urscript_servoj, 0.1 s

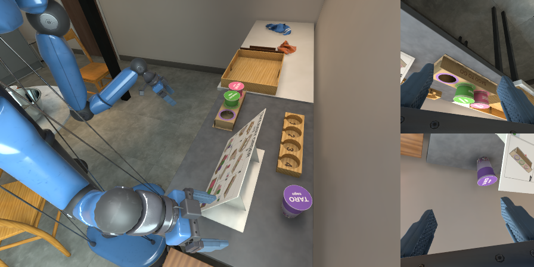R joints 36 5 131 28 -95 -25, 499 -395 324, 74 3 -67, -4 100 1, 94. L joints 20 -16 135 9 -88 -15, 414 299 201, 53 3 -85, -5 100 1, 94. Torso joints 764. Base. Camera 469 -560 792, 6 69 -72, 99 -15 -6
servoj([0.6329, 0.0849, 2.2938, 0.4868, -1.6540, -0.4444]) # right
rq_move(0) # right
servoj([0.3461, -0.2855, 2.3554, 0.1532, -1.5305, -0.2627]) # left
rq_move(0) # left
set_torso([0.764])
set_base([0.000, 0.000, 0.0000])

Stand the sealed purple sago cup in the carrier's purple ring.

servoj([0.6304, 0.0836, 2.2973, 0.4846, -1.6545, -0.4426]) # right
servoj([0.3507, -0.2850, 2.3543, 0.1566, -1.5310, -0.2662]) # left
set_base([-0.003, -0.017, 0.0223])
